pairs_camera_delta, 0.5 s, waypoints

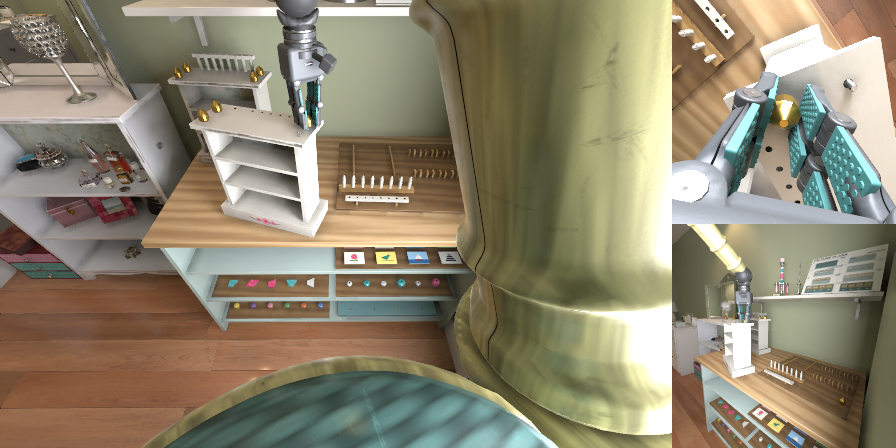R -68 -249 630, 1 69 73, -83 40 -38, 21. Base. Camera 614, 0 -69 -73

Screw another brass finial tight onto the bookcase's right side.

position x=+0 y=+1 z=+0 rotation rx=-0.2 ry=-8.2 rz=-8.4 grip=+12 | base forward=+0 left=+0 turn_left=+0.0
